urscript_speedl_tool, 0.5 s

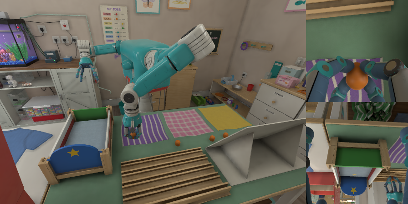R -410 320 853, 17 83 -53, 85 -40 -35, 126, tips 0 -73 123, 72 0 123, 0 72 123, -72 0 123. L -81 458 483, -1 100 0, -60 0 -80, 17, tips 0 14 122, 14 0 122, 0 -16 121, -16 0 122. Base. Camera 546, 1 50 87, 100 -3 0

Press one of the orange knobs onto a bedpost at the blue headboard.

speedl(in_tool([0.000, 0.000, 0.000, 0.00, 0.00, 0.00]), a=5) # right
rq_move(0) # right
set_thumb([0.000, 0.000, 0.000]) # right
set_index([0.000, 0.000, 0.000]) # right
set_middle([0.000, 0.000, 0.000]) # right
set_ring([0.000, 0.000, 0.000]) # right
speedl(in_tool([-0.035, 0.033, -0.126, 0.00, 0.00, 0.61]), a=5) # left
rq_move(251) # left
set_thumb([0.000, 0.000, 0.000]) # left
set_index([0.000, 0.000, 0.000]) # left
set_middle([0.000, 0.000, 0.000]) # left
set_ring([0.000, 0.000, 0.000]) # left
set_base([0.000, 0.000, 0.000])
